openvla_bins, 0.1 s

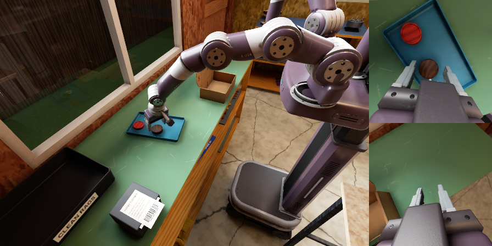R 389 -478 1229, -38 24 89, 76 -47 45, 39. L -136 6 883, -14 50 85, 82 -42 38, 71. Base. Camera 648, -4 -73 -68

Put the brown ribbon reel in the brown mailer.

128 128 128 128 128 128 105 128 131 131 128 128 128 192 128 128 128
